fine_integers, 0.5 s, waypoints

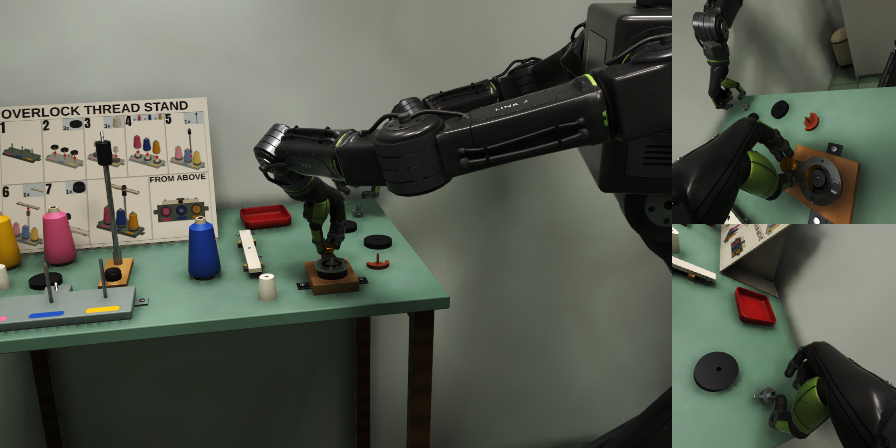R 519 -358 841, 9 -2 -100, 96 -25 9, 15, tips 17 26 106, 17 68 108, 6 43 74, -10 40 66, -21 39 60. L 520 -34 859, -1 -1 -100, 37 93 -1, 17, tips 13 -31 124, 24 -62 126, 6 -64 125, -10 -42 56, -22 -42 51. Base. Camera 285 1137 1332, 17 -92 -34, -98 -18 -1
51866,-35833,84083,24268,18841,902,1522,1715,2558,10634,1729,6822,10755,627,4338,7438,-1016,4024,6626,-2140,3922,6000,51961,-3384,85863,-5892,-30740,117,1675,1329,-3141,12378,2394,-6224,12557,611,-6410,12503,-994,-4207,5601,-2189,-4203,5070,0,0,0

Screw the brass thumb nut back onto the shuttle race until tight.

51843,-35818,84116,24264,18839,908,1514,1728,2603,10707,1744,6759,10813,625,4340,7449,-1018,4025,6630,-2108,3926,6011,51968,-3306,85999,-10669,-29401,119,176,1570,-4505,11980,2235,-5311,12273,607,-5645,12201,-994,-4307,5601,-2153,-4205,5055,-2,2,2
